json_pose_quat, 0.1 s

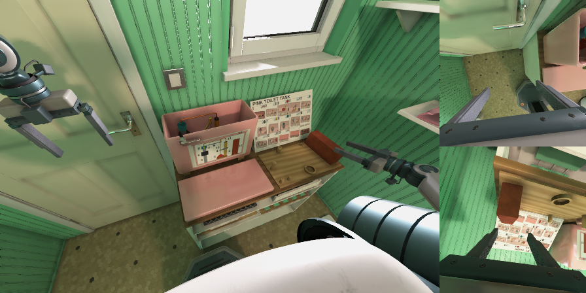R 374 -774 926, 94 10 -34, -12 99 -2, 82. L 553 261 1135, 0 0 -100, 0 -100 0, 128. Base. Head -20 48. Camera 127 -29 1472, 63 -23 -74, -34 -94 0
{"right": {"position": [0.374, -0.774, 0.926], "rotation": [0.575, -0.055, 0.816, 0.025], "gripper": 0.082}, "left": {"position": [0.553, 0.261, 1.135], "rotation": [0.000, -1.000, -0.001, 0.001], "gripper": 0.128}, "base": [0.000, 0.000, 0.000], "head": [-0.348, 0.838]}

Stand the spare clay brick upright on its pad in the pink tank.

{"right": {"position": [0.362, -0.798, 0.916], "rotation": [0.586, -0.030, 0.809, 0.020]}, "base": [0.000, 0.000, -0.001]}
